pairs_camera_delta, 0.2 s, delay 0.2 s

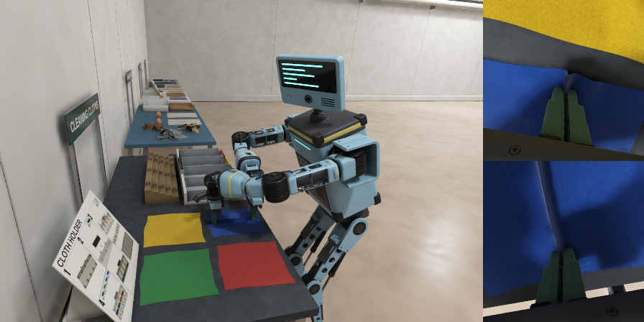R 55 270 1428, -4 94 34, -26 -34 90, 2. L -129 280 1380, -4 94 34, -25 -34 90, 2. Base. Camera 743, 4 -94 -34

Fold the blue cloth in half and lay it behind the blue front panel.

R: position x=+1 y=-32 z=-13 grip=+1 | L: position x=+1 y=-32 z=-12 grip=+1 | base forward=+0 left=+0 turn_left=+0.0
